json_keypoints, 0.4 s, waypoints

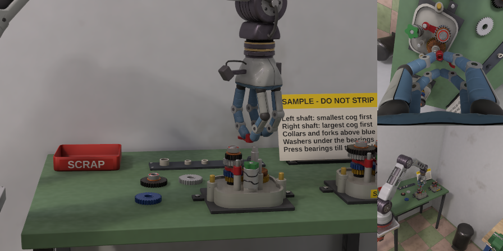R 885 199 131, 0 1 -100, -43 90 1, 10, tips 18 -13 147, 18 13 146, -18 5 143, -18 -6 143. Camera 581 -983 406, 14 97 -21, 99 -14 0
{"arm": {"points": [884.9, 198.5, 250.8, 891.4, 185.6, 130.7, 878.4, 212.8, 130.9], "thumb": [18.0, -13.4, 146.6], "index": [18.4, 12.8, 146.4], "middle": [-18.4, 5.2, 143.4], "ring": [-18.4, -5.9, 143.3]}}

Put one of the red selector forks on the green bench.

{"arm": {"points": [868.0, 282.8, 219.5, 872.1, 274.7, 99.5, 863.5, 292.7, 99.6], "thumb": [18.1, 1.2, 140.5], "index": [18.4, -7.9, 136.8], "middle": [-18.4, -6.0, 137.2], "ring": [-18.4, 5.7, 137.7]}}
